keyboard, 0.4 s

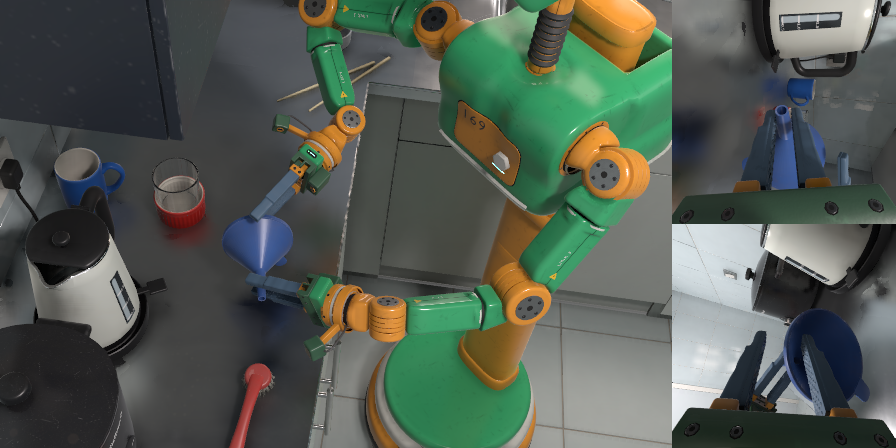R -76 1088 847, -61 15 -78, -11 96 27, 40. L -72 1136 754, -84 32 44, -32 -94 7, 16. Camera 2071, 3 79 61, 100 -4 0

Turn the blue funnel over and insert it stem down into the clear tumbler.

R> a1 x40 L> x16
